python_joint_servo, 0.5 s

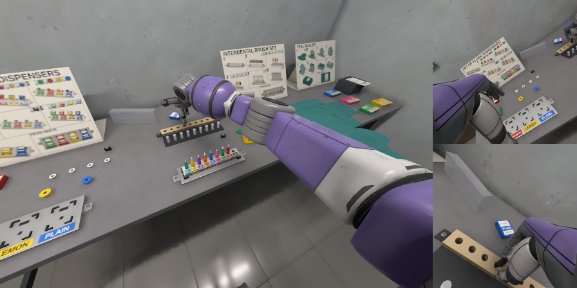R joints 107 16 -70 46 50 -58 32, 753 -134 44, 0 0 -100, 100 0 0, 14, tips 15 27 124, 15 68 126, 6 43 74, -10 40 66. L joints 122 93 -46 125 96 -95 33, 379 358 322, 0 0 -100, -100 0 0, 96, tips 15 12 123, 21 -106 124, 4 -106 125, -13 -107 122. Torso joints 338. Base. Head -25 45. Camera 185 -35 441, 64 -31 -70, -43 -90 0
right.servo_j([1.864, 0.287, -1.216, 0.802, 0.868, -1.011, 0.562])
right.gripper.move(0.014)
right.move_thumb(0.015, 0.027, 0.124)
right.move_index(0.015, 0.068, 0.126)
right.move_middle(0.006, 0.043, 0.074)
right.move_ring(-0.010, 0.040, 0.066)
left.servo_j([2.138, 1.624, -0.801, 2.183, 1.669, -1.653, 0.576])
left.gripper.move(0.096)
left.move_thumb(0.015, 0.012, 0.123)
left.move_index(0.021, -0.106, 0.124)
left.move_middle(0.004, -0.106, 0.125)
left.move_ring(-0.013, -0.107, 0.122)
torso.move(0.338)
base.move(0.000, 0.000, 0.000)
head.move(-0.445, 0.778)

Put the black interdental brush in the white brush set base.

right.servo_j([1.860, 0.286, -1.217, 0.801, 0.864, -1.005, 0.565])
right.gripper.move(0.004)
right.move_thumb(0.015, 0.034, 0.124)
right.move_index(0.016, 0.058, 0.126)
right.move_middle(0.006, 0.044, 0.074)
head.move(-0.443, 0.777)
